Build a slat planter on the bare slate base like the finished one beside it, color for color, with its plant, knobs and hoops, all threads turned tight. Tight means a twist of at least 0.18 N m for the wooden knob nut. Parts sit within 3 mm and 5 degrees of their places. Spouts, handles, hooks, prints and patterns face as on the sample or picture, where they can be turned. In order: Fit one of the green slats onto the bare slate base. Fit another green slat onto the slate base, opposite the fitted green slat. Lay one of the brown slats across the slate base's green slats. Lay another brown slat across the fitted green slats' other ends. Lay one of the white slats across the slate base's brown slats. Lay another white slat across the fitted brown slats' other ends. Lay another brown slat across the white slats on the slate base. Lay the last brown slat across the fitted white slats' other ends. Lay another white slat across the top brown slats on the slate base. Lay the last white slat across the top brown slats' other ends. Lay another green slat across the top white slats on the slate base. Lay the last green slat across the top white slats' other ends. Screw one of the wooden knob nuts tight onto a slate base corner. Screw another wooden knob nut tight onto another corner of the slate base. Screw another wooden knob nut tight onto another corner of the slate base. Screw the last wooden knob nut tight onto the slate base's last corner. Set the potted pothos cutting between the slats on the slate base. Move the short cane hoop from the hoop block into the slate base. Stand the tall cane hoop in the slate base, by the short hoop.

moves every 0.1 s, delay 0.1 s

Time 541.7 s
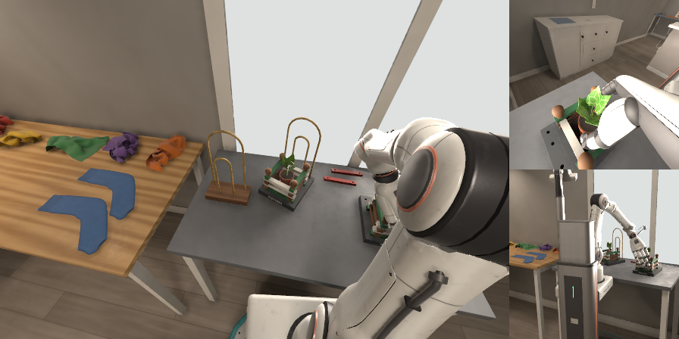C545 R617642347537590523533510406106t520519677i530594678m506698662r477690654l450667630e544531279

R499505499
hold
hold
hold
hold
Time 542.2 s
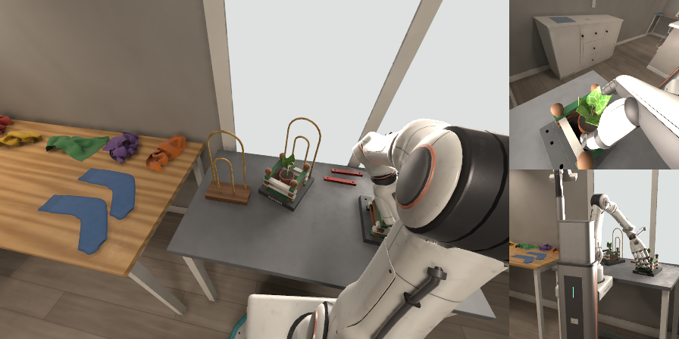C545 R617644347537590523533510406106t520519677i530594678m506698662r477690654l450667630e544531280

hold
R500501500
R500502500
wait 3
Rt499500500i500509500
Rt499500500i499508499
Rt501500500i499507499
R501501499t501500500i499510500
Ri500514501
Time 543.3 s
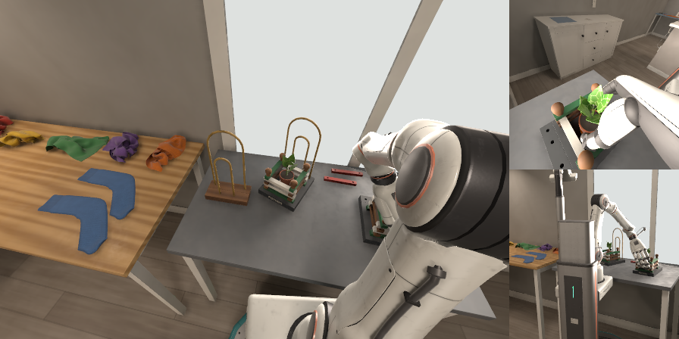C545 R617645347537590523533510406108t520519677i530598677m506698662r477690654l450667630e544531280

R500501498i500516502
Rt501499500i501516502
Ri502515502
Ri503516501
hold
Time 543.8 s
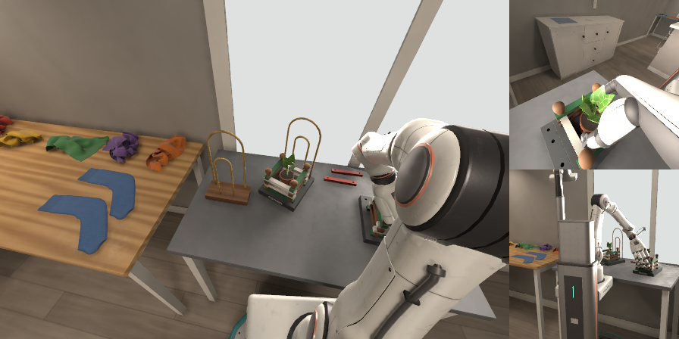C545 R617644347537590523534510406108t520521677i530603678m506698662r477690654l450667630e544532281

Ri501515501
Ri499514501
R501501496i497513501
R500498496i496513501
R499494497i495512501
R498490496501502501500
R498488495i499508500
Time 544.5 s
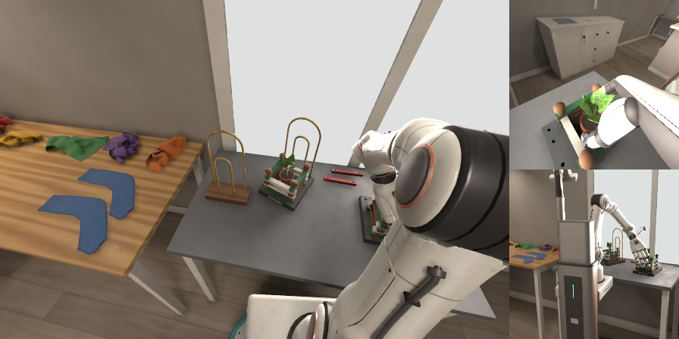C545 R617644347537590523534510407109t520522677i529606679m506698662r477690654l450667630e544531280

R497487494i502503499
R496486493i505501499
R496487494i505497499
R495487496i505492498
R491485498i503489499
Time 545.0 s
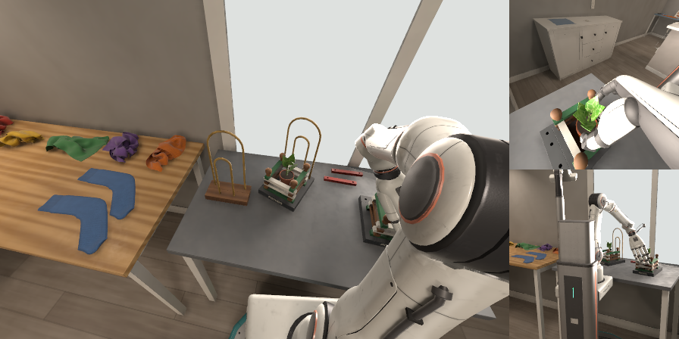C545 R615637345537590523533511406113t520518677i531608678m506698662r477690654l450667630e542530275

R486482499i499497500
R487484500i497503501
R490489500i496506501
R495494500
hold
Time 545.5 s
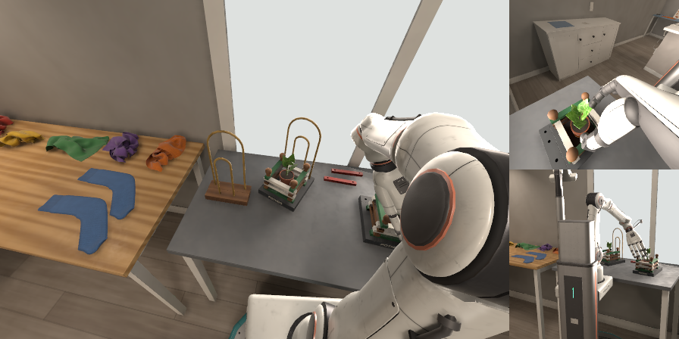C545 R609629345537590523533511406111t521519677i531604678m506698662r477690654l450667630e539529270

hold
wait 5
Ri500495500
hold
hold
hold
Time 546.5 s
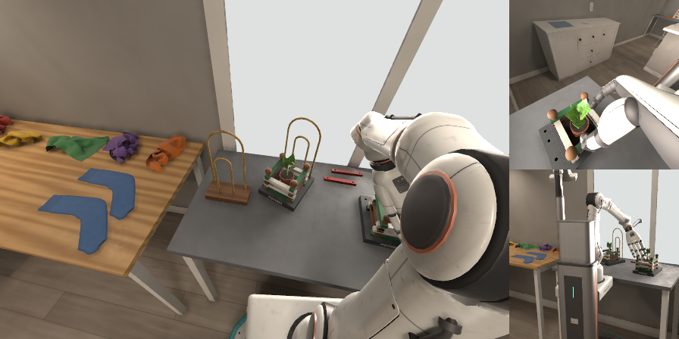C545 R609628345537590523533511406111t520518677i530603678m506698662r477690654l450667630e539529270

hold
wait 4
R502501500499504499500
R504504501498508499500
R506508501498507499500
R508511501498505500500
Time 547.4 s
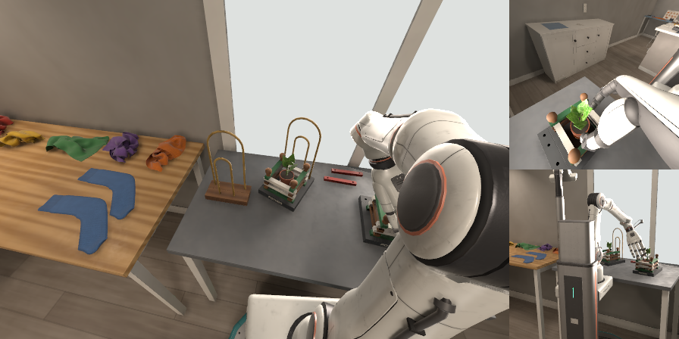C545 R610630345539590518526508404109t521519677i530600678m506698662r477690654l450667630e540530274

R509512500
R508511501
R505509501
R504508502
R504508502
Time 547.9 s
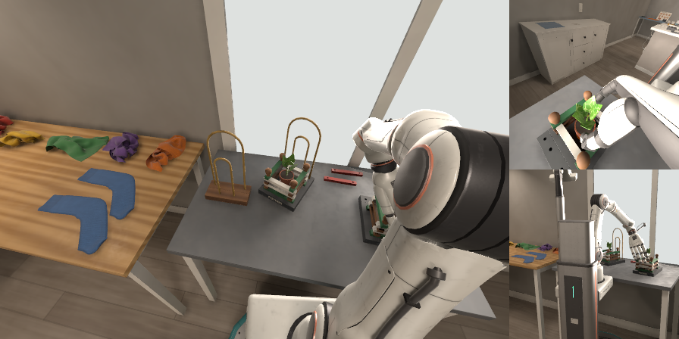C545 R614636346540590516523507403109t521519677i530600678m506698662r477690654l450667630e543531280

R503507502
R502506502
R502506502
hold
hold
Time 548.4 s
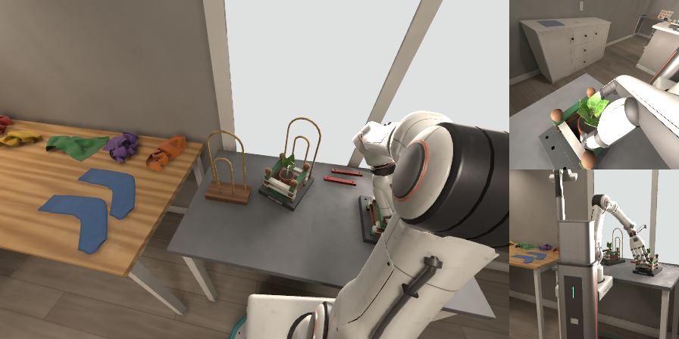C545 R616639347540590517523508403107t521521677i530600678m506698662r477690654l450667630e545532283

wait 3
R500503500
R500505500
R500506500
R499506500
R499506500
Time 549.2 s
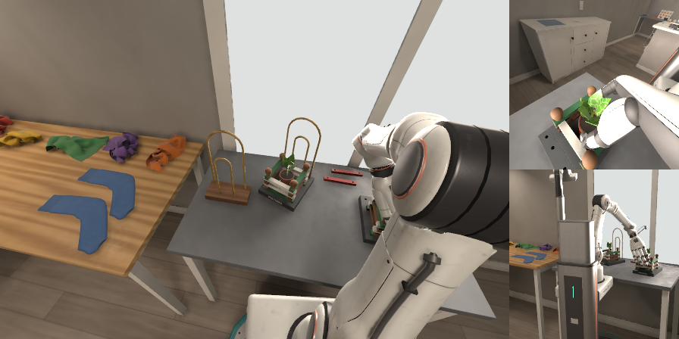C545 R616641347540590516523508403107t522521677i530600678m506698662r477690654l450667630e545533284

R500505500
R500503500
Ri500501500
Ri500502500
hold
Ri500503500
Ri500504500
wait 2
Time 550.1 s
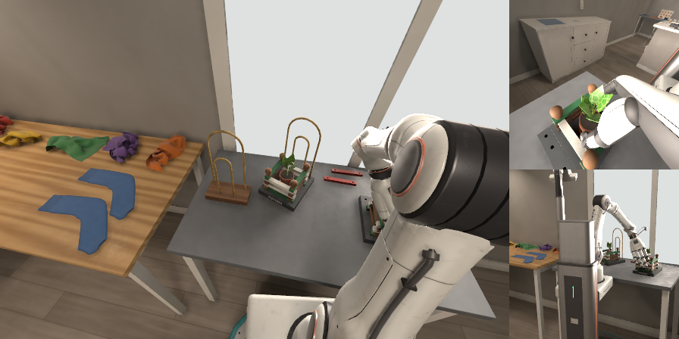C545 R616643347540590517523508403106t522522677i530600678m506698662r477690654l450667630e545533285

Ri501497500
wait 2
Ri500497500
Ri499497500
Ri498497500
Ri498497500
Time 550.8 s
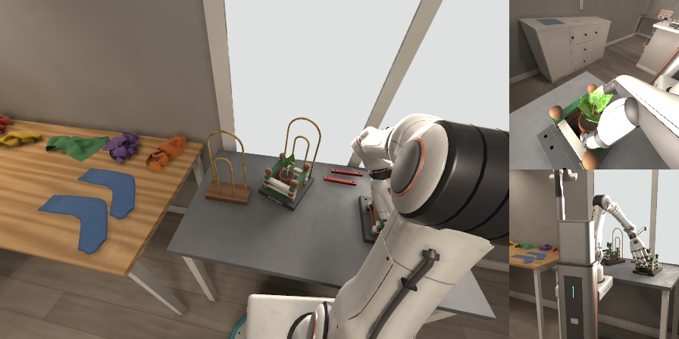C545 R616644347540590516523508403106t521521677i530598678m506698662r477690654l450667630e545533285

hold
Ri499497500
Ri500496500
Ri501495500
Ri502494499
hold
Ri501496499
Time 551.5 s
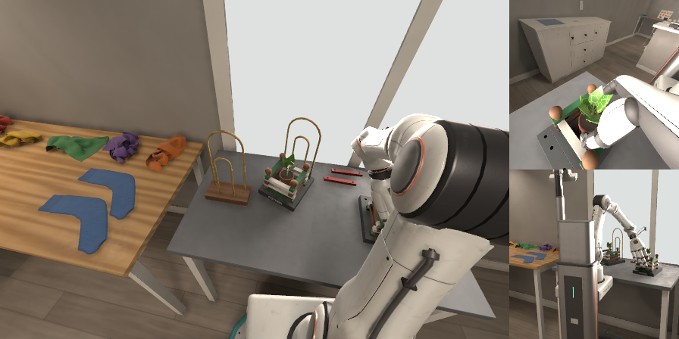C545 R616644347540590516523507403106t521520677i531596679m506698662r477690654l450667630e545533285

Ri500497499
R500500500i499497499
R500499499500498500500i498497499
R501499499500496500500i498497499
R501499499500494500500i498497499
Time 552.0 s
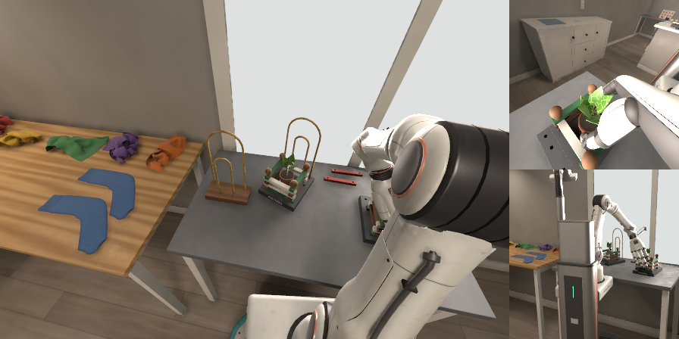C545 R616644347539590517525508403107t521519677i530596678m506698662r477690654l450667630e545533284

R500499499500493500500
R501499499500492500500i500497499
R501499499500491500500i501497499
R500499499500492500500i502497499
R500500498500495500500i502497500
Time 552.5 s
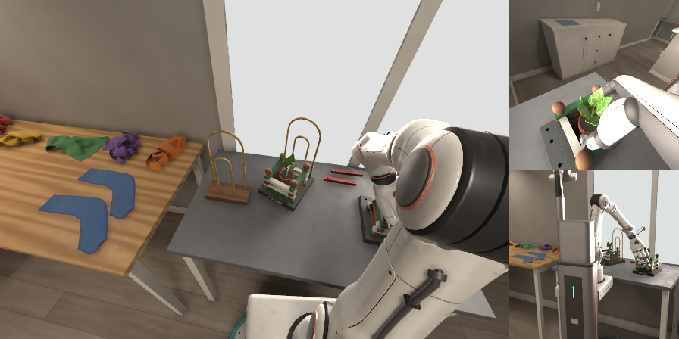C545 R617644347536590523539508408108t521517677i529595678m506698662r477690654l450667630e543531280

R500500499500497500500
hold
Ri499499500
Ri498500500
Ri498500500
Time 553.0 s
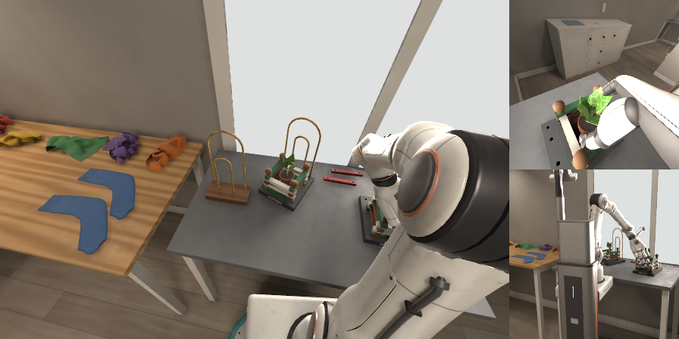C545 R617644347535590524542508410107t522517677i531594678m506698662r477690654l450667630e543531278

Ri498501500
hold
Ri500500499
Rt500499500i500503500
Rt500499500i500503500
R500500499t500499500i500505500
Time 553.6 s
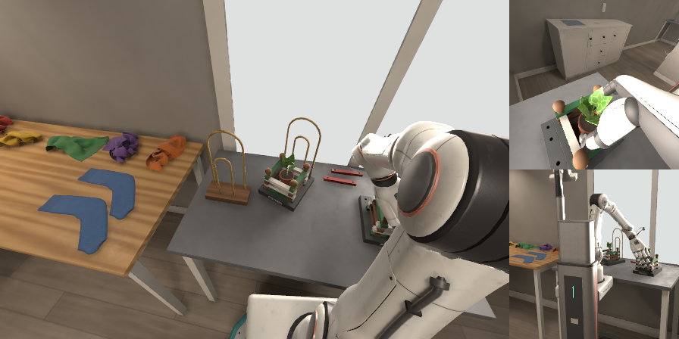C545 R617644347535590524542508410108t522518677i529597678m506698662r477690654l450667630e543531278

Rt499500500
Rt499500500i500505501
Ri501507501
hold
Ri501506501
Ri501505501
hold
Ri501503500
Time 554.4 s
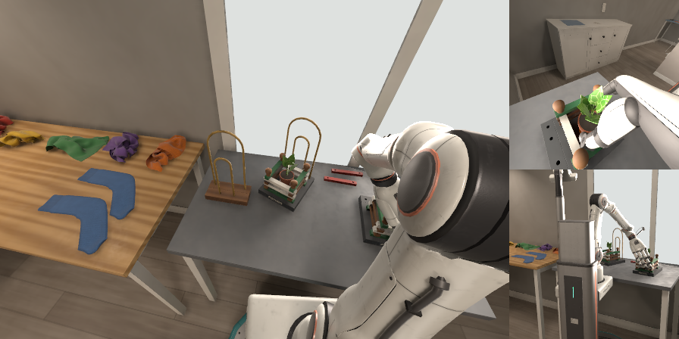C545 R617644347535590525542508410110t523519677i529602679m506698662r477690654l450667630e543531278

Ri501502500
hold
Ri500502500
R500499500
hold
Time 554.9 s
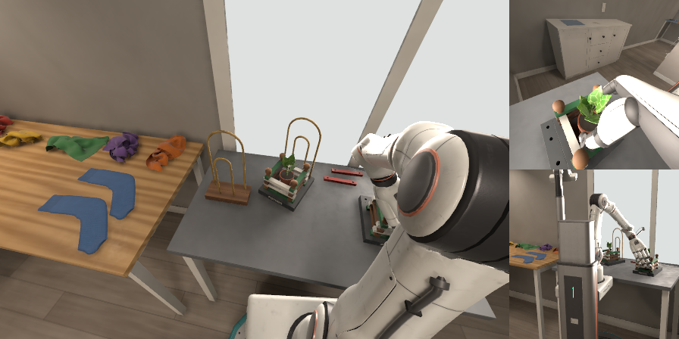C545 R617644347535590524542508409110t523518677i529601679m506698662r477690654l450667630e543531278

R500498500i500502500
R500497500
R500495500
R500494500i500501500
R501494500
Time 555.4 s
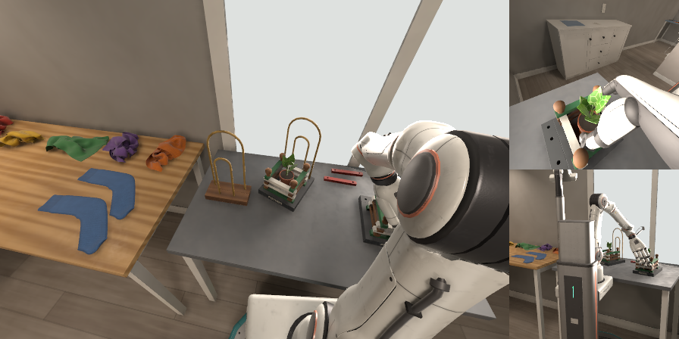C545 R617642347535590524542508410110t522518677i528602679m506698662r477690654l450667630e543531277

R501496499i501499500
R500496499
hold
hold
hold
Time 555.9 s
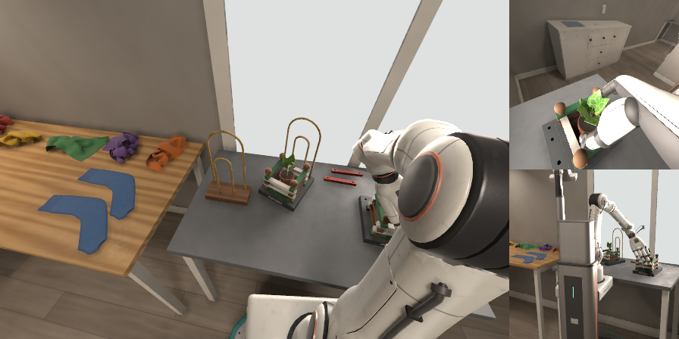C545 R617641347535590524542508410110t522518677i528601678m506698662r477690654l450667630e542530276

Ri499501500
hold
Ri498502500
hold
R500498499
R499494498i501500500
R498491496i502499500
R497489495i502498500
R496489496i502498500
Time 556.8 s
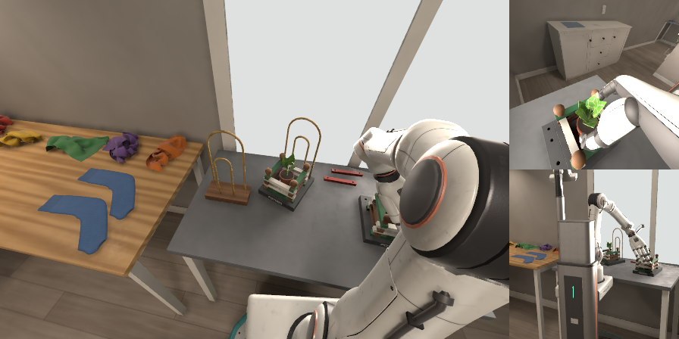C545 R616638346535590524542508410111t522518677i529601678m506698662r477690654l450667630e541530275

R495488497i501499500
R493487498i500501500
R489485498i500502500
R488486499
R490489500
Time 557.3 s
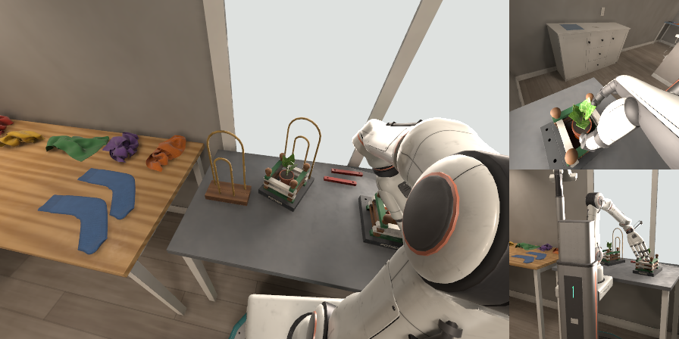C545 R612631345535590524542508410111t522518677i530601678m506698662r477690654l450667630e539529269

R493492500
hold
hold
hold
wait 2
R497496500
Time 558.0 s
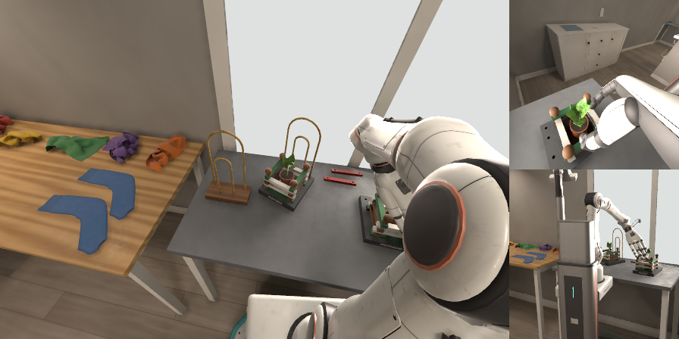C545 R609628345535590524542508410111t522517677i530602678m506698662r477690654l450667630e538529267

R492493500500501500500
R483492501500503500500
R474492504500504500500
R466493511
R463497515500501500500
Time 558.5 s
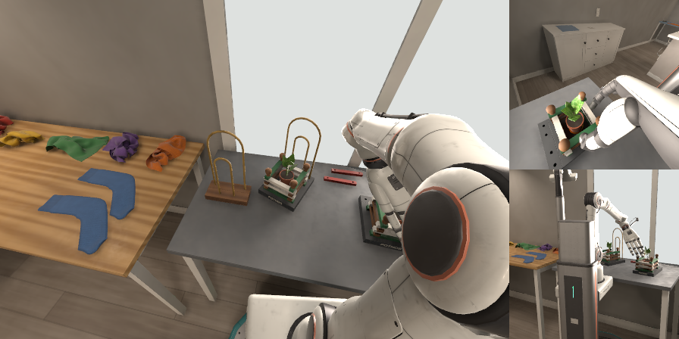C545 R602625345536590523539508408111t522518677i530602678m506698662r477690654l450667630e537529266

R466503513500499500500
R472507508500496501500
R482510503500496501500
R492509501
R498505500500499501500
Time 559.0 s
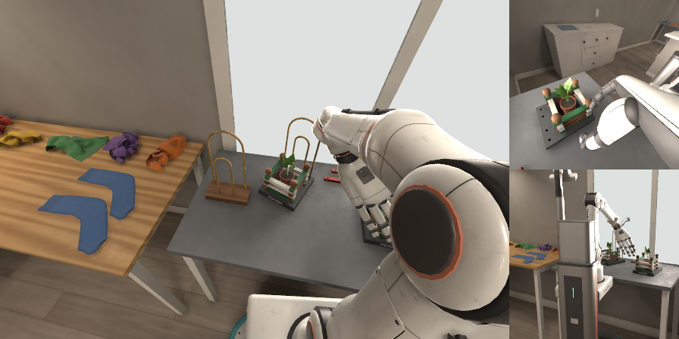C545 R586626351537590524541507409111t522517677i530602678m506698662r477690654l450667630e536529269

R500501499500499501500
hold
hold
Ri500501500
Rt500497500i499507501m499488506r500497502
Rt500487501i497522502m499443516r501470513l502489509
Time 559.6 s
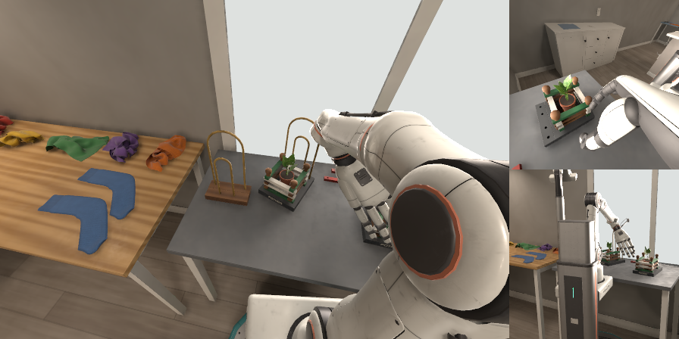C545 R585628351536590524542507410111t522517677i530602678m506698662r477690654l450667630e536529269

Rt500475500i494534501m500382487r505401507l509447520
Rt500473498i493533498m503385445r507379463l517401496
Ri495523495m504430430r507407431l516404450
Rt500490497i498512496m503480454l511446440
Rt500495499i499506498r501494475l503487461
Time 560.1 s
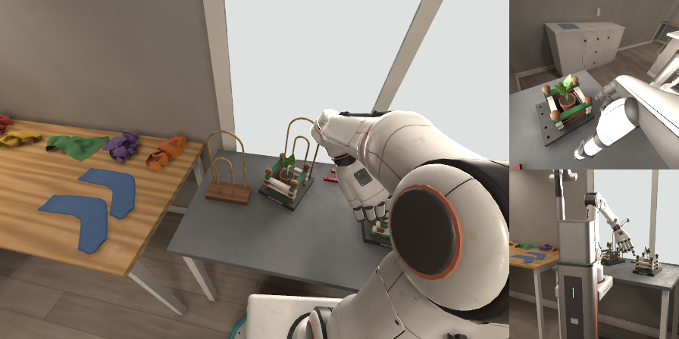C545 R585628351536590524542508410094t522489676i522643678m508565622r484562626l467567628e536529269

Rm500499496l501499490
Rr500500497l501500497
Rr500500497l501500497
R501500499r500500497 B500501500
R503500499r500500497l500500497 B500502500
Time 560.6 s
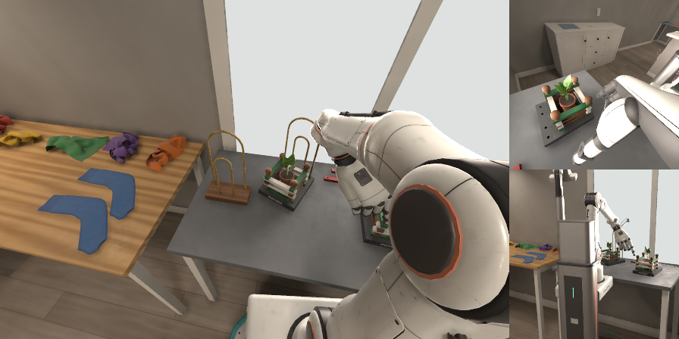C545 R585628351536590524542507410100t522484675i521648676m509562606r486556599l470555588e536529269

R504500499r500500497 B501504500
R506499499 B501506500
R507499498r500501498l500501499 B501507500
R508499497 B502508500
R510500497 B502510500
